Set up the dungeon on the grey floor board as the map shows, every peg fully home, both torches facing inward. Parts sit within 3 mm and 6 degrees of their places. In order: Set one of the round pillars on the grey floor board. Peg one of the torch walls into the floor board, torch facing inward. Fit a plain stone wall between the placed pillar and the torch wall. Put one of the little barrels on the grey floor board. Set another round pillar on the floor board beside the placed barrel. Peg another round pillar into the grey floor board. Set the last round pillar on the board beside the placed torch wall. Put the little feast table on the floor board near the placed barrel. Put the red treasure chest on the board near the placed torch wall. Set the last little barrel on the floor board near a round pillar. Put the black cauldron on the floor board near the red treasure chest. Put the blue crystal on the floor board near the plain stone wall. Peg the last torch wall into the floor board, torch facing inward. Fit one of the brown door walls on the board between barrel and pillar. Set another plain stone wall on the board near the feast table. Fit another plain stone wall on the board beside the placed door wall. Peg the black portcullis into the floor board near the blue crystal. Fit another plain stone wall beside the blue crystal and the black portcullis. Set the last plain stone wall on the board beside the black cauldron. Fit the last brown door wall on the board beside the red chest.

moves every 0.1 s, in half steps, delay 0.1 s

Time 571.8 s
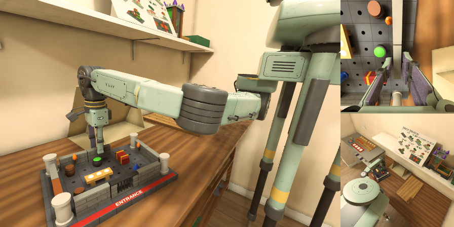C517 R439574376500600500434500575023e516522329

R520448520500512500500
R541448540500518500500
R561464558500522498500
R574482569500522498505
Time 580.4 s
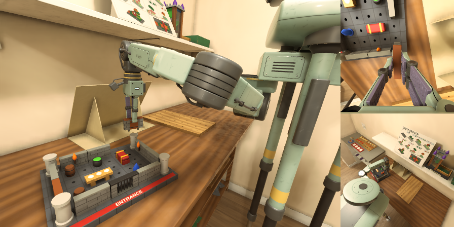C517 R463553398501600500442500581016e520508329

R465510469498488502500
R478512482498494502500
R491508493500498500500
hold
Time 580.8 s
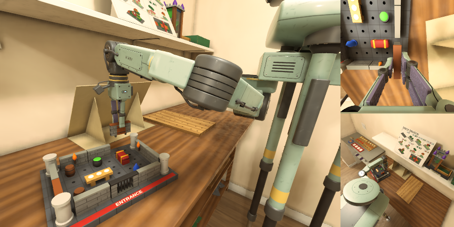C517 R455555390500600500434500575016e520509329

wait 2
R500500502
hold
R500500502
R500500502
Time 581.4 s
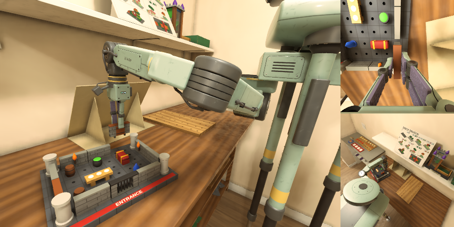C517 R454555390500600500434500575016e520510329

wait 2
R500516500
R500534500
R500550500e497532494
R500558500
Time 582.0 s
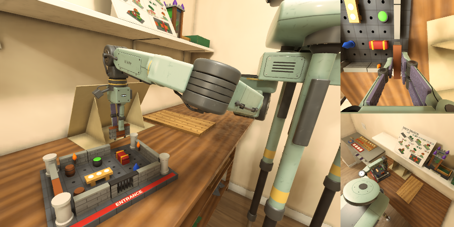C517 R454559390500600500434500575016e520511329

R500556500
R500544500
R500532500
R502522500
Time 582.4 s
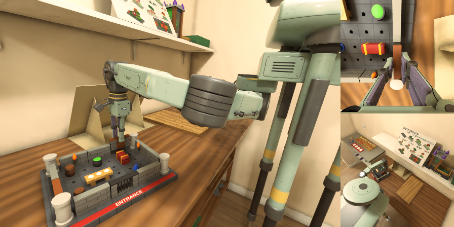C517 R454570390500600500434500575016e519518328

R500516500
R500514502
R500508502
hold
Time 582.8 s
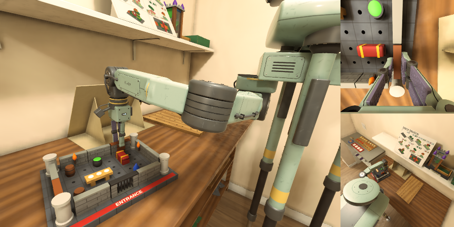C517 R454574390500600500434500575016e519520327

hold
R500506502500500500510
R500506502500500500508
hold
hold
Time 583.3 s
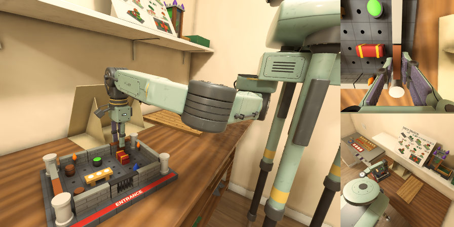C517 R454575390500600500434500575022e519520327

R500492500
R500480500
R500460500
R500438498
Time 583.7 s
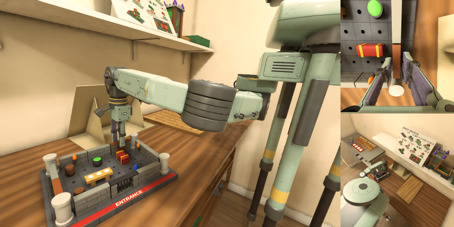C517 R454573390500600500434500575024e519519327

R499422494500500500540
R497412488500500500540
R495412469500500500540
R489426445500500500540
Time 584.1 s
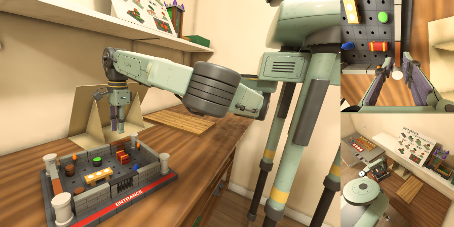C517 R454557389500600500434500575024e520511329

R483448422500500500540
R482476412500500500540e528484484
R479492402498500500540e530480485
R479498400498500500540e525488486
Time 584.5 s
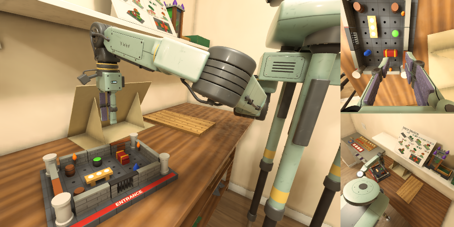C517 R451545373500600501434499575039e525505326

R482504412500500500540
R485508426500500500540
R487510445498500500540
R491514465498500502540
